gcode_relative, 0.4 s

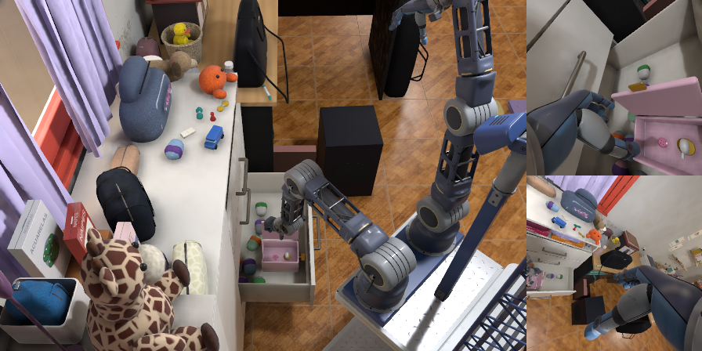R 485 -204 1135, 0 0 -100, 100 0 0, 81, tips 13 -10 103, 18 89 104, 3 90 105, -11 90 102. L 723 85 215, 0 0 -100, -100 1 0, 48, tips 13 2 103, 12 -80 105, 5 -36 62, -8 -34 55. Camera -61 813 1885, 48 -42 -77, -69 -72 -3

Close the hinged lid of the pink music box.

T1 G91 G1 X0.0 Y0.1 Z0.0
T2 G91 G1 X27.2 Y-30.6 Z-11.6 A0.0 B0.0 C0.0 S47.4
